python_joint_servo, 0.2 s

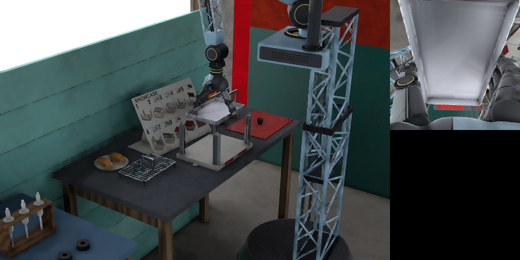R joints -25 51 9 138 37 -12 0, 381 213 227, 0 0 -100, 99 -10 0, 152, tips 0 -98 173, 30 97 174, 0 98 174, -30 97 174. Torso joints 885. Base. Camera -816 2552 1275, 45 -80 -40, -87 -49 0
arm.servo_j([-0.429, 0.898, 0.158, 2.413, 0.643, -0.207, -0.004])
arm.gripper.move(0.152)
arm.move_thumb(0.000, -0.098, 0.173)
arm.move_index(0.030, 0.097, 0.174)
arm.move_middle(0.000, 0.098, 0.174)
arm.move_ring(-0.030, 0.097, 0.174)
torso.move(0.885)
base.move(0.000, 0.000, 0.000)

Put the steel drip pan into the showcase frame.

arm.servo_j([-0.417, 0.928, 0.166, 2.401, 0.633, -0.226, -0.001])
arm.move_thumb(0.000, -0.071, 0.183)
arm.move_index(0.030, 0.082, 0.180)
arm.move_middle(0.000, 0.083, 0.180)
arm.move_ring(-0.030, 0.085, 0.179)
